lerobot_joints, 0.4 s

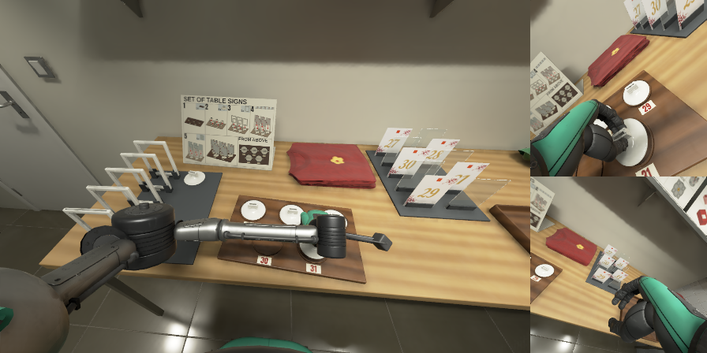R joints 100 121 -50 123 -77 95 -162, 239 -472 454, 1 0 -100, 98 -21 1, 22, tips 15 28 124, 24 65 125, 6 65 125, -10 40 66, -21 39 59. L joints 57 8 -88 101 19 -90 84, 383 -119 66, 0 1 -100, -100 9 0, 8, tips 15 -34 124, 24 -57 125, 6 -57 125, -10 -42 56, -22 -42 51. Torso joints 354. Base. Head 4 41. Camera 98 5 567, 73 6 -68, 8 -100 0
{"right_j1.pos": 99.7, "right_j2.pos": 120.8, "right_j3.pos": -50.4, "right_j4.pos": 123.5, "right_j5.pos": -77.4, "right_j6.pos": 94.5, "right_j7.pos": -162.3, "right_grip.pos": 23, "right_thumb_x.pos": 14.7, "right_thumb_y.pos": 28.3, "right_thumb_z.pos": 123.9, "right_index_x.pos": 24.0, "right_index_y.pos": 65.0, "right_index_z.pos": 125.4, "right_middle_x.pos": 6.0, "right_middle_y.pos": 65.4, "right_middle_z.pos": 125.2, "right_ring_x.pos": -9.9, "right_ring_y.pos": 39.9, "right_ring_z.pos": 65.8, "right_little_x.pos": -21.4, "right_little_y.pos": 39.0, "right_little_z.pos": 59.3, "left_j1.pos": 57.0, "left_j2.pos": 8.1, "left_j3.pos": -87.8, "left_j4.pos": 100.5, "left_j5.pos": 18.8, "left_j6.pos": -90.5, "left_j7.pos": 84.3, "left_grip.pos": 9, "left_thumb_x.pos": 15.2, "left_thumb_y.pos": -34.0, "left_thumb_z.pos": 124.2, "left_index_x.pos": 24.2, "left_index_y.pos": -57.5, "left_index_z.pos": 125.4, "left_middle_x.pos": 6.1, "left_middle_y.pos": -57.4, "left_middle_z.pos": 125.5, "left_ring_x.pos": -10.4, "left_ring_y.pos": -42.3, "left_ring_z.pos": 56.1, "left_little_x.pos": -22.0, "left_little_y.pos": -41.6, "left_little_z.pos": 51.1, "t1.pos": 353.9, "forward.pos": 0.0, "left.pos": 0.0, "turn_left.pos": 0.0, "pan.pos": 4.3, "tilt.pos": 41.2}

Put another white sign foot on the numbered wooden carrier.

{"right_j1.pos": 99.7, "right_j2.pos": 120.9, "right_j3.pos": -50.5, "right_j4.pos": 123.5, "right_j5.pos": -77.4, "right_j6.pos": 94.4, "right_j7.pos": -162.3, "right_grip.pos": 23, "right_thumb_x.pos": 14.7, "right_thumb_y.pos": 28.1, "right_thumb_z.pos": 124.0, "right_index_x.pos": 24.2, "right_index_y.pos": 65.0, "right_index_z.pos": 125.6, "right_middle_x.pos": 6.0, "right_middle_y.pos": 65.6, "right_middle_z.pos": 125.2, "right_ring_x.pos": -9.9, "right_ring_y.pos": 40.0, "right_ring_z.pos": 65.8, "right_little_x.pos": -20.8, "right_little_y.pos": 38.9, "right_little_z.pos": 58.8, "left_j1.pos": 56.8, "left_j2.pos": 8.2, "left_j3.pos": -88.0, "left_j4.pos": 100.3, "left_j5.pos": 18.5, "left_j6.pos": -89.9, "left_j7.pos": 84.4, "left_grip.pos": 0, "left_thumb_x.pos": 17.0, "left_thumb_y.pos": -50.4, "left_thumb_z.pos": 118.7, "left_index_x.pos": 22.4, "left_index_y.pos": -48.8, "left_index_z.pos": 122.3, "left_middle_x.pos": 6.0, "left_middle_y.pos": -49.3, "left_middle_z.pos": 122.0, "left_ring_x.pos": -10.2, "left_ring_y.pos": -42.1, "left_ring_z.pos": 56.2, "left_little_x.pos": -21.5, "left_little_y.pos": -41.6, "left_little_z.pos": 51.0, "t1.pos": 354.2, "forward.pos": 0.0, "left.pos": 0.0, "turn_left.pos": 0.0, "pan.pos": 4.3, "tilt.pos": 41.2}
